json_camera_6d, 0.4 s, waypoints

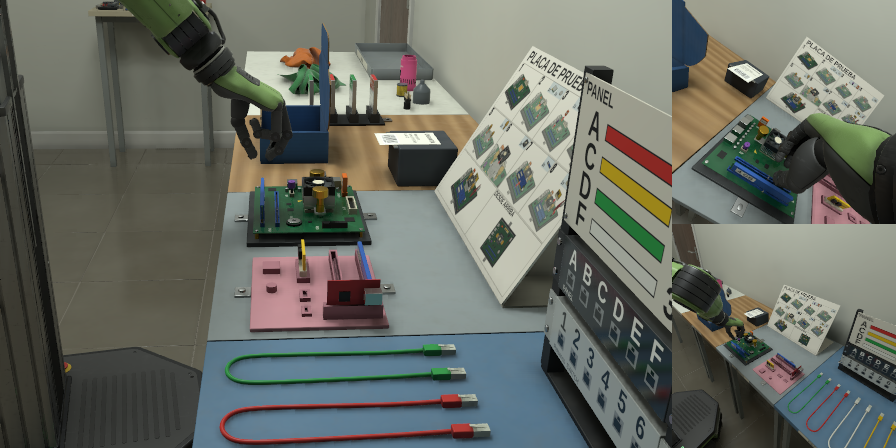R -117 -116 1168, 1 91 42, 100 -5 7, 12, tips 15 33 124, 24 61 126, 6 60 125, -10 40 66. Base. Camera 1273, 2 -92 -39
{"arm": {"position": [-0.117, -0.116, 1.168], "rotation": [-0.087, -0.415, 0.906, 0.996, -0.047, 0.074], "gripper": 0.012, "thumb": [0.015, 0.033, 0.124], "index": [0.024, 0.061, 0.126], "middle": [0.006, 0.060, 0.125], "ring": [-0.010, 0.040, 0.066]}, "base": [0.000, 0.000, 0.000]}

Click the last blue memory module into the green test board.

{"arm": {"position": [-0.107, -0.107, 1.163], "rotation": [-0.085, -0.414, 0.906, 0.996, -0.037, 0.076], "gripper": 0.015, "thumb": [0.015, 0.030, 0.124], "index": [0.024, 0.064, 0.125], "middle": [0.006, 0.063, 0.125], "ring": [-0.010, 0.041, 0.066]}, "base": [0.000, 0.000, 0.001]}
